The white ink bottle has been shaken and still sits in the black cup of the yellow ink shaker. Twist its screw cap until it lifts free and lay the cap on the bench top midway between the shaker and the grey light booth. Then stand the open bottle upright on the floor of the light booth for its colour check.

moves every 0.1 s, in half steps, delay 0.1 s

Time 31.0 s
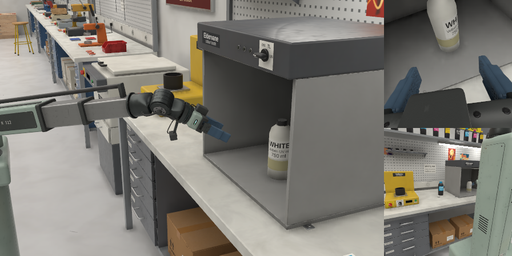C519 R527619594585550514516500401094e455595594

hold
hold
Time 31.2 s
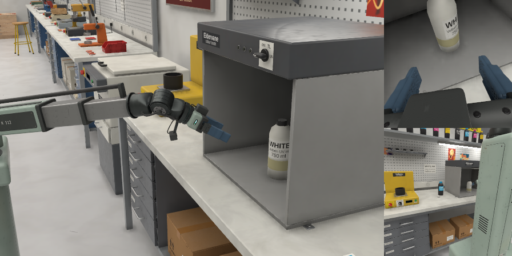C519 R527619594585550514516500401094e455595594

hold
hold
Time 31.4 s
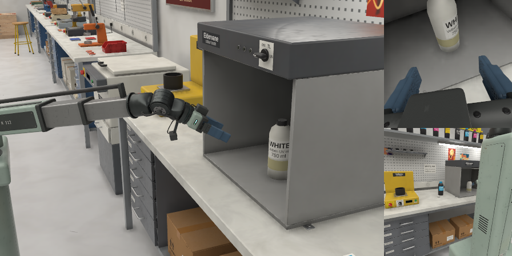C519 R527619594585550514516500401094e455595594

hold
hold
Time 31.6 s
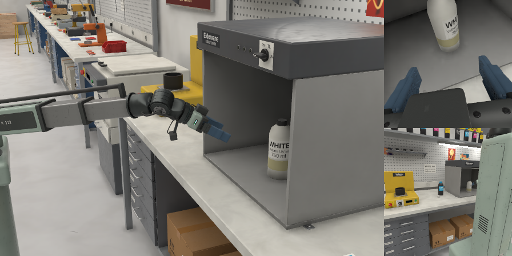C519 R527619594585550514516500401094e455595594

done
